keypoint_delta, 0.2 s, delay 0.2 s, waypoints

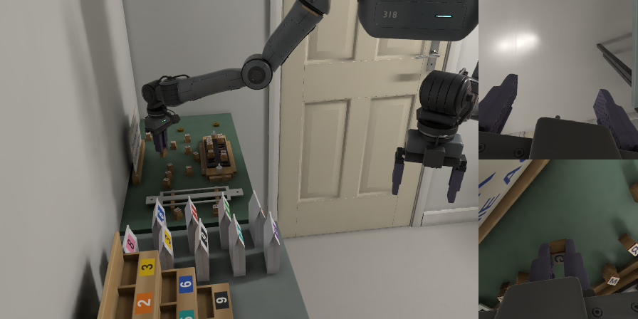R -296 700 1369, 0 100 0, 45 0 89, 17. L 359 482 726, 0 100 0, -95 0 30, 94. Base. Camera 773, -1 48 87, 100 2 0

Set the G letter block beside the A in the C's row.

R584479507497501515507501487 L501500500 B500500500
